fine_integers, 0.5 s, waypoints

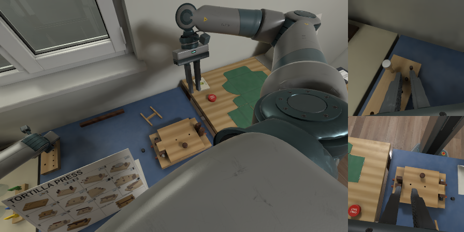R 396 -390 350, -41 10 -91, 25 97 0, 23. L 774 284 49, 55 16 -82, 27 -96 -1, 18. Base. Head -39 57. Camera 111 -45 818, 42 -34 -84, -63 -78 0
39604,-38991,34956,-3358,-26861,-679,2282,77386,28423,4934,-28899,-3926,-9092,1776,0,0,0,-6798,9959

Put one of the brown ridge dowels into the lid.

39587,-38999,34959,-3360,-26861,-683,2282,77675,28483,4563,-28890,-3929,-9116,0,-4,-7,5,-6781,9959
